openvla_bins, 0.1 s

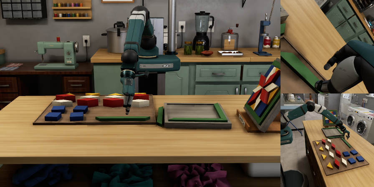R -56 70 1391, -13 95 27, 3 27 -96, 17, tips 15 24 125, 15 70 125, 7 43 74. Base. Camera 506, -1 -96 -27

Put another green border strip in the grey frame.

126 129 129 128 128 128 47 128 128 128 128 128 128 128 128 128 128 128 128
